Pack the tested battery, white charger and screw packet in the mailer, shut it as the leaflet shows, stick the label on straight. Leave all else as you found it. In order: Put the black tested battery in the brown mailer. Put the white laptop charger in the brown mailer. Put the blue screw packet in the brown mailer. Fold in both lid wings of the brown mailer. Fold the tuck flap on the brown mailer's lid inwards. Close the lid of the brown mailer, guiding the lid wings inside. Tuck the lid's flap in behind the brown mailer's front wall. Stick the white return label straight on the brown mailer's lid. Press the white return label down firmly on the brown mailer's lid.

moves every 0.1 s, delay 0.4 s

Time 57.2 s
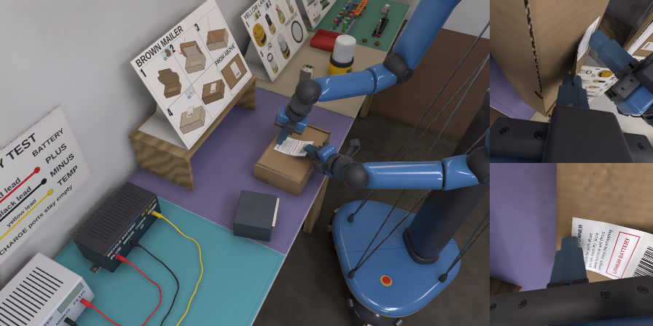C549 R530737480471595507593530478000e621681506 L552733469455538581461410521013e653684408

L516499492499502497500
L530500485498503493500
L531511487498503491500
L524523493498503491500
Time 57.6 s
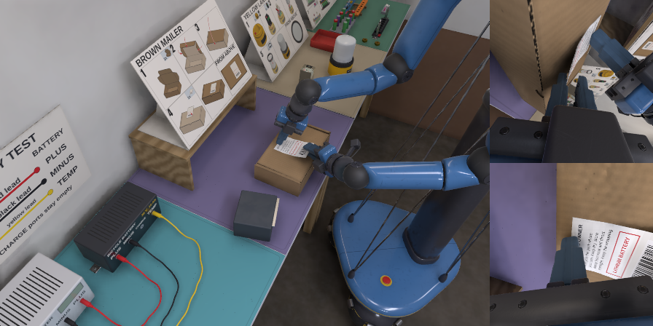C549 R530737480471595507593530478000e621681506 L553733468455538581461410521014e653684408

L512527500498503492500
R502504501 L503523505498502494500
R508504497 L499514504
R516504493
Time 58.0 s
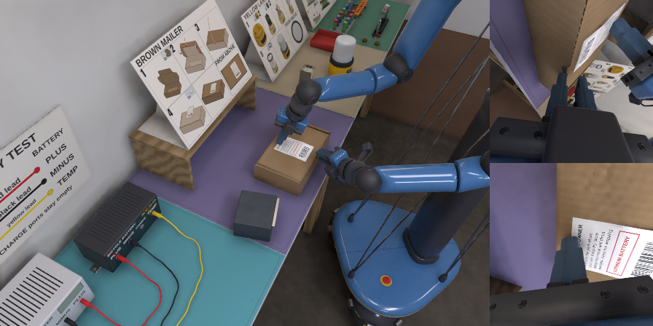C549 R530737480471595507593530478000e621681506 L565738463464545581452416525014e661683407

R526505488
R532506484
R534506483
R534506484499501498500
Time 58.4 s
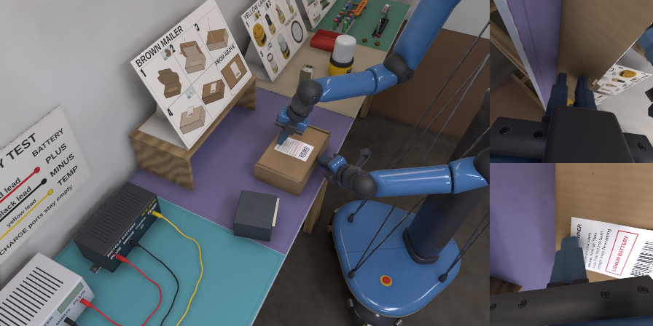C549 R532737479470595507593531478000e623681507 L565744465468549581448419528014e657684407

R533506484
R531506485
R522505490
hold
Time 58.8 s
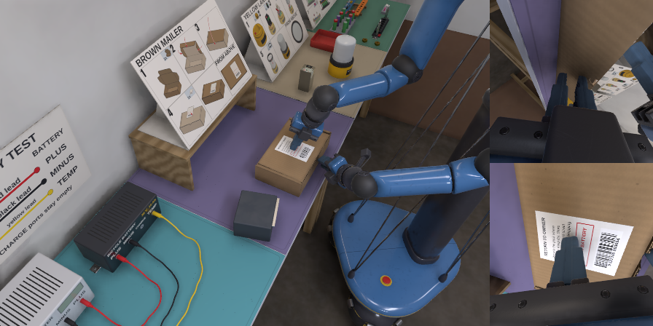C549 R544737472470595507593531478000e630683509 L566744464467549581448419528014e658684407

hold
hold
R507484506499500498540 L504484488500500500540
R512466515499500499540 L506468476500500500540
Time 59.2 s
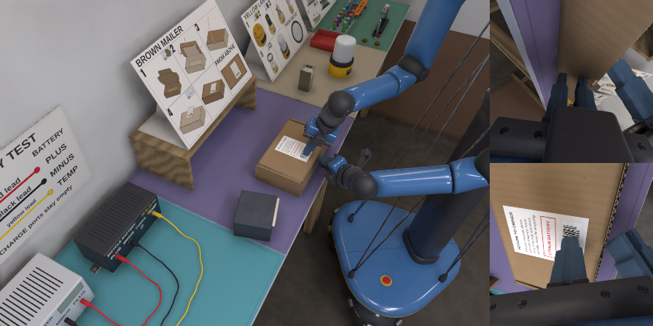C549 R552737468470595507593531478000e634683510 L566744464467549581448419528014e658684407

R517464528500500500540 L499461473500500500540
R523473539500500499540 L488461474500500500540
R524478545500500499540 L482462475500500500540
R522480545500500500540 L481463476500500500540
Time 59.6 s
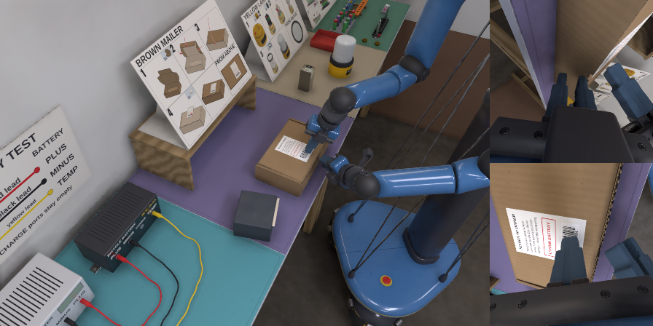C549 R554730471471595507593530478000e637684512 L567737459467549581448419528014e662683407

R519483537500500500540 L483469480500500500540
R516486528501500500538 L487476484500500500528
R509491516 L493486491
hold
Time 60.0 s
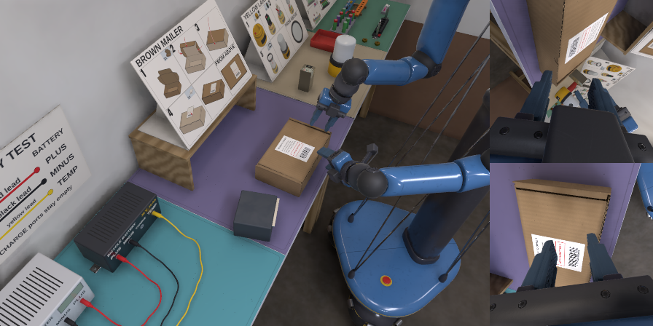C549 R564720489471596506593529478056e650683519 L561721448467549581448419528066e659684409

R501500501
hold
hold
hold
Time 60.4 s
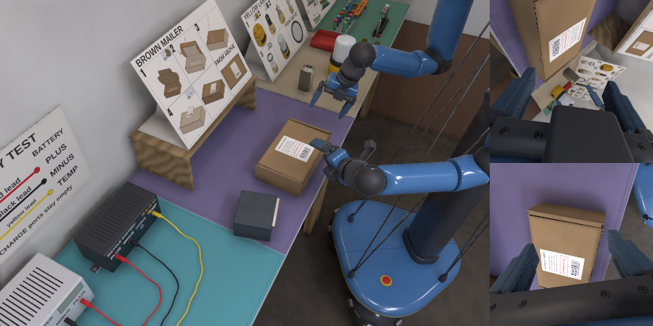C549 R568716496471596506593529478094e656682521 L557714444467549581448419528094e655684408

hold
L499500500
hold
hold
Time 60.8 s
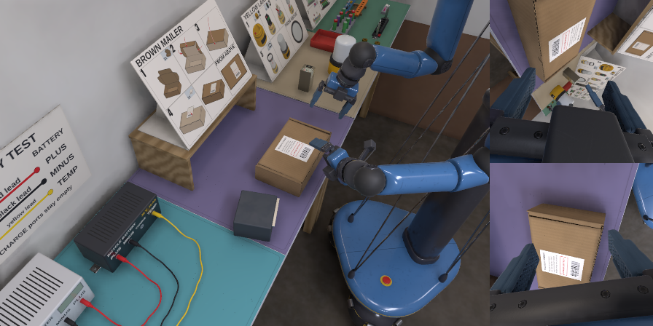C549 R568716496471596507593529478094e656682521 L557714444467549581448419528094e655684408

hold
hold
hold
hold
hold
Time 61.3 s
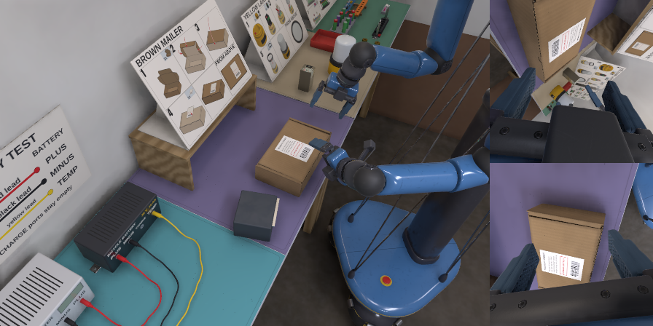C549 R568716496471596507593529478094e656682521 L557714444467549581448419528094e655684408

hold
hold
hold
hold
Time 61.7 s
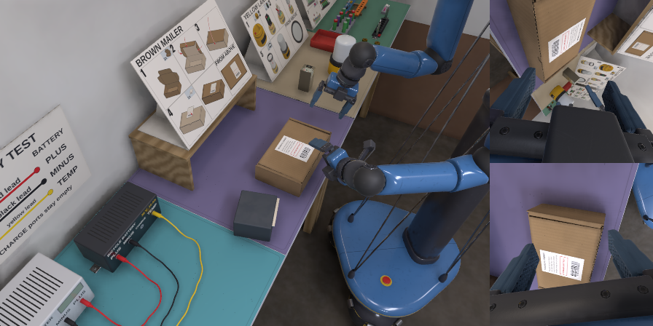C549 R568716496471596507593529478094e656682521 L557714444467549581448419528094e655684408

hold
hold
hold
hold
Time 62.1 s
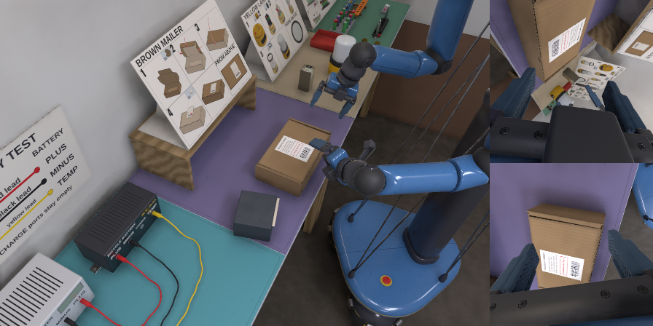C549 R568716496471596507593529478094e656682521 L557714444467549581448419528094e655684408

done
